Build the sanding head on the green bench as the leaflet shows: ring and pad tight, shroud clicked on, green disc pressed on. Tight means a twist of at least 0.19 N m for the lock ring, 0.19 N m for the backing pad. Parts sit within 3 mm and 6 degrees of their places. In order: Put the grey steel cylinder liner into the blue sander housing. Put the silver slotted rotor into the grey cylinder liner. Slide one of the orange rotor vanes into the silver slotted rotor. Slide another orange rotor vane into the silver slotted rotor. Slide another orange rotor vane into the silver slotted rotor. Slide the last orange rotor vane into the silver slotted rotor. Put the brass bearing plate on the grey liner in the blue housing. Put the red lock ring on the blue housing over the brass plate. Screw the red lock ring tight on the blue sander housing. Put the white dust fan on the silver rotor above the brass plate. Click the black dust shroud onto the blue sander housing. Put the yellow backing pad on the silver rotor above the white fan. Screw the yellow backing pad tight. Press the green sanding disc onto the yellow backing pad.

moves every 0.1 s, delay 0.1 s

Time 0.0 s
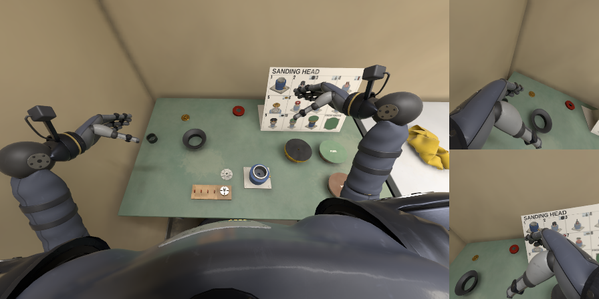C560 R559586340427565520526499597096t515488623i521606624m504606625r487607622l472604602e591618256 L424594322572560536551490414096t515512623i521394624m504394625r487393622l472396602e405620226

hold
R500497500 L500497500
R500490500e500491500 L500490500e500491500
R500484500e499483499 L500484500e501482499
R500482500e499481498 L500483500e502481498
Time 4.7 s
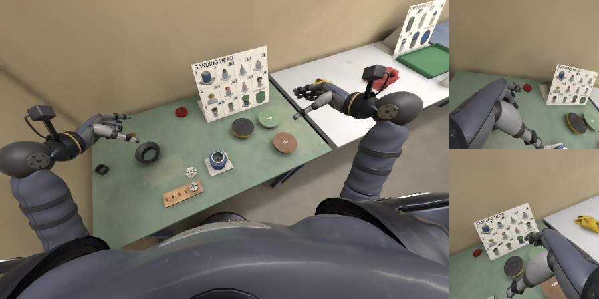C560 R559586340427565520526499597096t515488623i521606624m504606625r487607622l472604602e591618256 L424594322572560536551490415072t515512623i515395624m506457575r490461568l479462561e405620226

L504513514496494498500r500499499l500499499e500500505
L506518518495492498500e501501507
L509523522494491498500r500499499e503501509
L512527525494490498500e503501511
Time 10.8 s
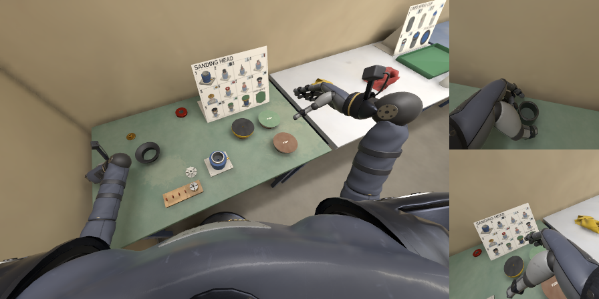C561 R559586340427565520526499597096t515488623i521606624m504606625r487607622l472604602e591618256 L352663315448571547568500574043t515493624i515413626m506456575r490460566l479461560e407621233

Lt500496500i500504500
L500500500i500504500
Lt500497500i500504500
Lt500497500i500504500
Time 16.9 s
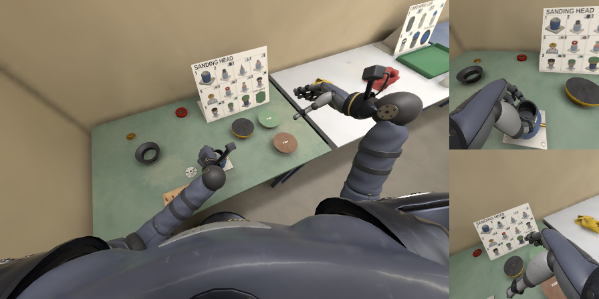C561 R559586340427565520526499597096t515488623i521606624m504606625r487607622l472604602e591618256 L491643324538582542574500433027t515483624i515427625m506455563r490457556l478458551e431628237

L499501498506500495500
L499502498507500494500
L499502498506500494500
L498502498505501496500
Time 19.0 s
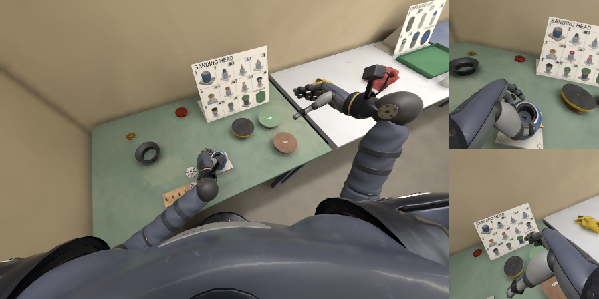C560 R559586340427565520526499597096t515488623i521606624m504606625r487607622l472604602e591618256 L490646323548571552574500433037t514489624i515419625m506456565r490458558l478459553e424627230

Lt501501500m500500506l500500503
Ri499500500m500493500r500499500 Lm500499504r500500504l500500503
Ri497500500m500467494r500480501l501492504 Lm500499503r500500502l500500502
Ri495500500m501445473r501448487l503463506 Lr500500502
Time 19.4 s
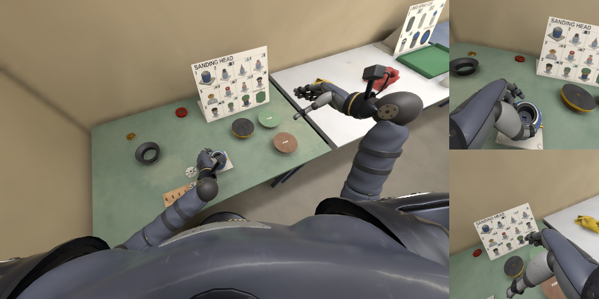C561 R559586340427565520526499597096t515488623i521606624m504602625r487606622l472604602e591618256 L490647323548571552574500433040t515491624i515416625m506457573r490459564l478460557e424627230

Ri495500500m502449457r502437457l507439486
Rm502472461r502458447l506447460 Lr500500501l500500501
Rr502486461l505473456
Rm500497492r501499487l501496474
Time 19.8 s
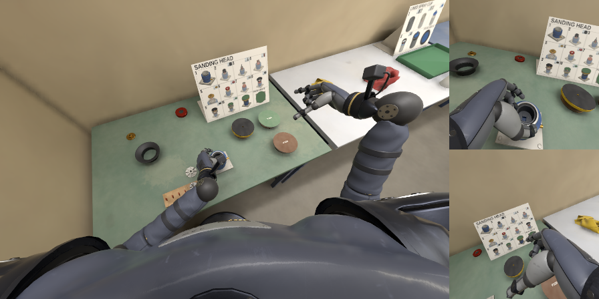C560 R559586340427565520526499597072t515488623i515605624m506544582r489540576l479539579e591618256 L490647323548571552574500433040t515491624i515416625m506457574r490459565l478460559e424627230

Rm500500494r500500498l500500491 Ll501501501
Rr500500498
Rr500501497l500500498
Rr500500498l500500498
Rr500500498
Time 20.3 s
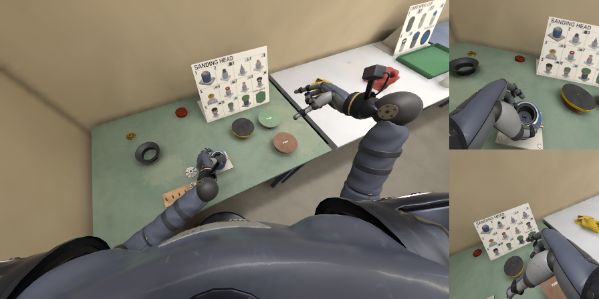C560 R559586340427565520526499597072t515488623i515605624m506544574r490540567l479539562e591618256 L490647323548571552574500433040t515491624i515416625m506457574r490460566l479461560e424627230

Rr500500499l500500498
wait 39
L500499500
L500494500
L499488501
L492480507
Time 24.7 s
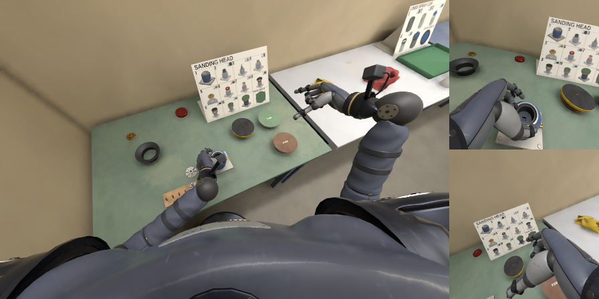C560 R559586340427565520526499597072t515488623i515605624m506544574r490540566l478539560e591618256 L490646323547571552574500433040t515491624i515416625m506457574r490460566l479461560e425627230

L482476513
L471477520501499499500e482495515
L463480526501498499500e476492517
L460481529501498499500e475491517
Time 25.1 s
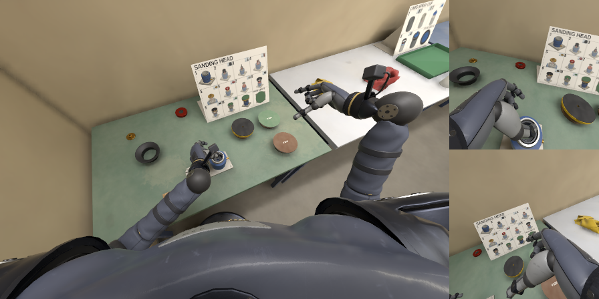C560 R558586340427565520526499597072t515488623i515605624m506544574r490540566l478539560e590618256 L482636328548570553575500433040t515491624i515416625m506457574r490460566l479461560e420626234

L460481528501498499500e476490516
L461481528e476489516
L461481528501499500500e477488516
L460482528501498499500e478487515
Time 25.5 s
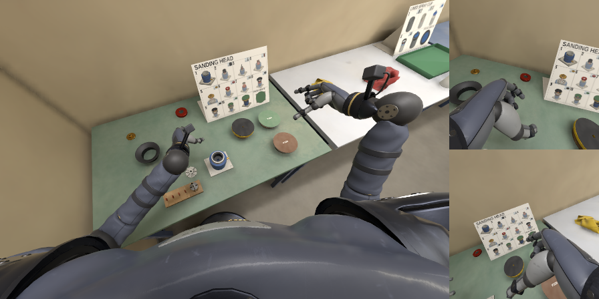C560 R559586340427565520526499597072t515488623i515605624m506544574r490540566l478539560e591618256 L465628341547569555576500435040t515491624i515416625m506457574r490460566l479461560e410622242

L460482528501498499500e479486515
L461481528502498500500e480485515
L461481527501498500500
L464482525501498499500
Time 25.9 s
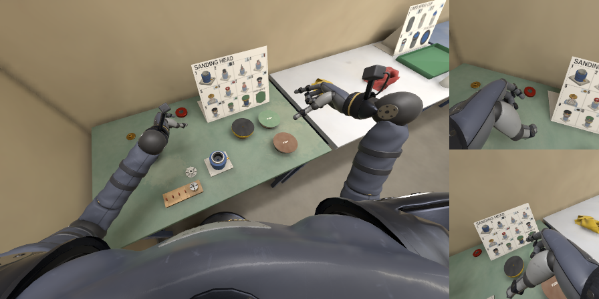C561 R559586340427565520526499597072t515488623i515605624m506544574r490540566l478539560e591618256 L448620354546568557578500437040t515491624i515416625m506457574r490460566l479461560e401616249

L467484523501498499500
L473486520
L478488516
L484491511
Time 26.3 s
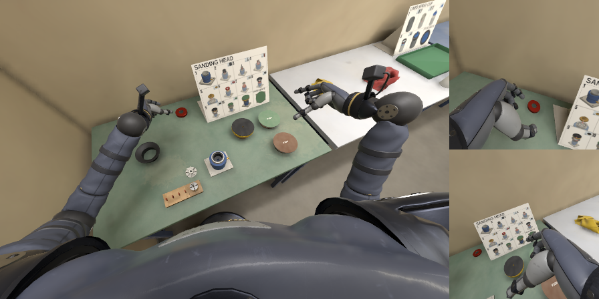C561 R559586340427565520526499597072t515488623i515605624m506544574r490540566l478539560e591618256 L434613364546566559579500439040t515491624i515416625m506457574r490460566l479461560e395610254

L489494507
L494497503
hold
hold
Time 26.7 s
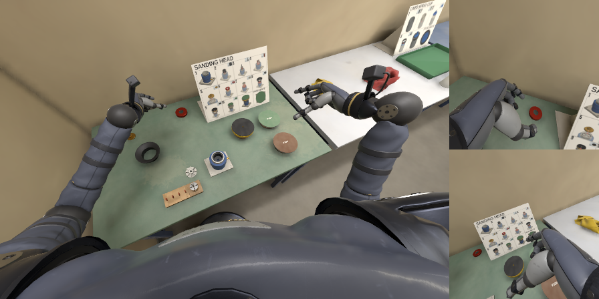C561 R559586340427565520526499597072t515488623i515605624m506544574r490540566l478539560e591618256 L429610368546566559579500439040t515491624i515416625m506457574r490460566l479461560e393608256

hold
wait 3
R499500500
R495500502500499500500
R489501505500497501500
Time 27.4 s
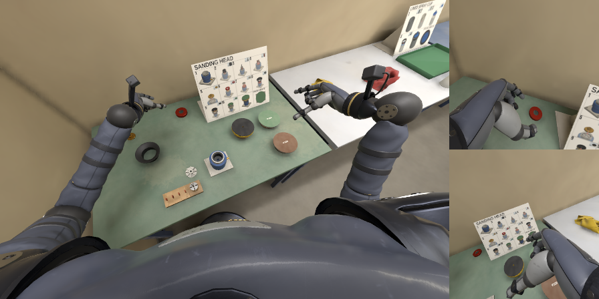C560 R558586340427565520525499597072t515488623i515605624m506544574r490540566l478539560e591618256 L429610368546566559579500439040t515491624i515416625m506457574r490460566l479461560e393608256

R482502508500496501500
R475502510500495501500e498499510
R469503512500493502500e499498512
R463504512501492502500e497498515
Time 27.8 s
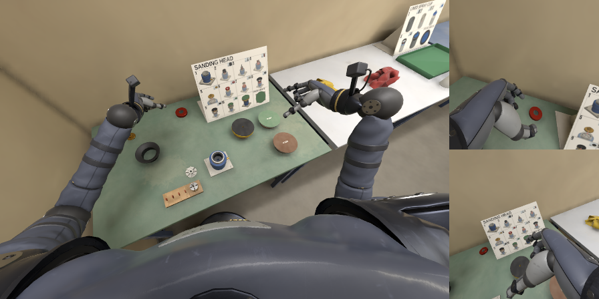C561 R549587344424564514518500598072t515488623i515605624m506544574r490540566l478539560e590618260 L429610368546566559579500439040t515491624i515416625m506457574r490460566l479461560e393608256

R457506511501491501500e495498517 Le497498500
R452507510500490501500e494497519
R449508508500490500500e494496520
R446510505501489499500e494495520
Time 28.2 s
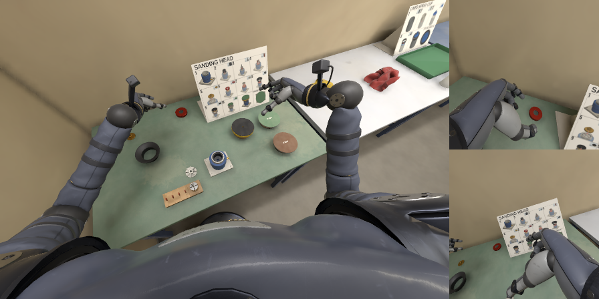C560 R529590348422563503504500600072t515488623i515605624m506544574r490540566l478539560e588617267 L429610368546566559579500439040t515491624i515416625m506457574r490460566l479461560e392607256

R445512501501489499500e494494520
R445515498500489498500e494494520
R446517494501489497500e494493520
R449519491501489497500e495493518
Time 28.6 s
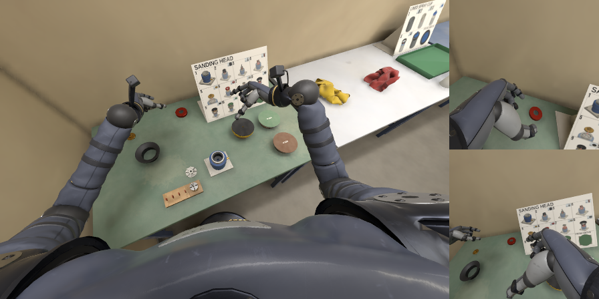C560 R505596348425565490487499599072t515488623i515605624m506544574r490540566l478539560e585614277 L429610368546566559579500439040t515491624i515416625m506457574r490460566l479461560e392607256

R454521488501490496500e495493517
R460522487501490496500e496493516
R465522486501491496500e496492515
R470522486501492496500e497492513
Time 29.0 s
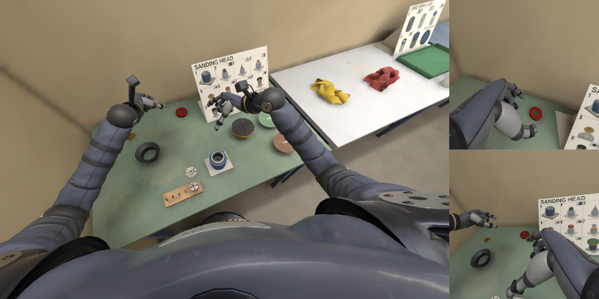C561 R486605343431570480471499596072t515488623i515605624m506544574r490540566l478539560e583611285 L429610368546566559579500439040t515491624i515416625m506457574r490460566l479461560e393607256

R476521487501493496500e497493511
R482518488501495496500e498495509
R487514491501496497500e499496507
R491510493501497498500e499497505
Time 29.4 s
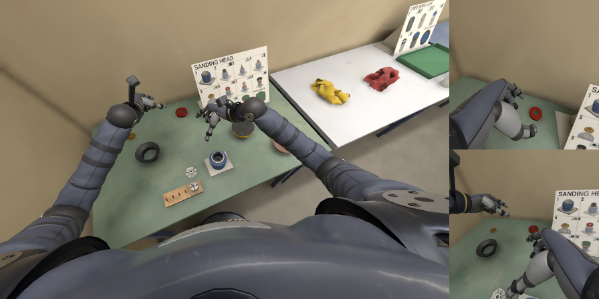C561 R476614338438574474462500593072t515488623i515605624m506544574r490540566l478539560e582608290 L429610368546566559579500439040t515491624i515416625m506457574r490460566l479461560e392607256

R495506496501498499500e500498503
R499503498500499499500
hold
R500500500
